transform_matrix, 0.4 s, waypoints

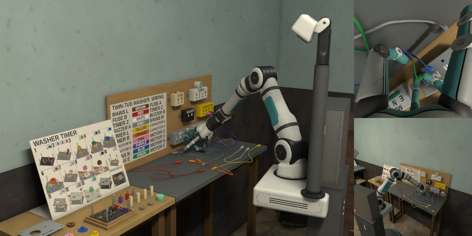R 669 -334 43, 72 -2 -69, 67 -23 70, 49, tips 0 -29 132, 113 -36 129, 11 32 132, -13 33 133, -112 -36 130. Base. Camera -268 1811 721, 42 -88 -22, -90 -43 0
matrix: 0.170 0.672 0.721 0.669 0.974 -0.227 -0.018 -0.334 0.151 0.705 -0.693 0.043; gripper: 0.049; thumb: 0.000 -0.029 0.132; index: 0.113 -0.036 0.129; middle: 0.011 0.032 0.132; ring: -0.013 0.033 0.133; little: -0.112 -0.036 0.130
base: 0.000 0.000 0.000

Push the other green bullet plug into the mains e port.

matrix: 0.167 0.677 0.717 0.651 0.982 -0.180 -0.060 -0.331 0.089 0.714 -0.694 0.053; gripper: 0.048; index: 0.112 -0.037 0.129; middle: 0.007 0.032 0.133; ring: -0.005 0.033 0.132; little: -0.114 -0.037 0.128
